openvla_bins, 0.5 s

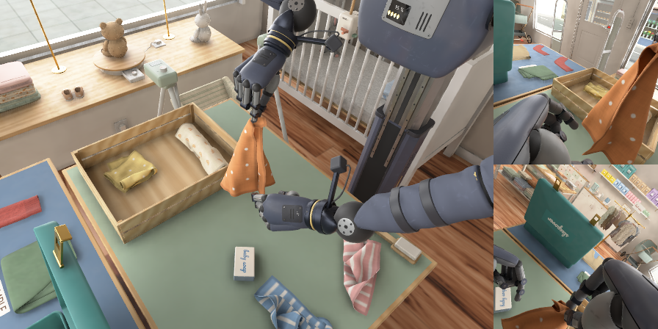R 16 -102 721, -16 79 60, -62 39 -68, 0, tips 14 36 124, 18 49 125, 6 45 62, -10 43 56, -22 42 51. L 51 70 778, -19 -11 97, 98 -4 19, 28, tips 15 -17 125, 15 -77 126, 6 -43 75, -10 -40 66, -22 -39 60. Base. Camera 1604, 3 -69 -72

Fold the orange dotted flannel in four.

128 128 128 128 128 128 0 128 128 128 128 128 128 128 128 128 128 128 128 128 128 128 129 128 136 131 129 125 75 128 128 128 128 128 128 128 128 128 128 128 128 128 128 128 128 128 128
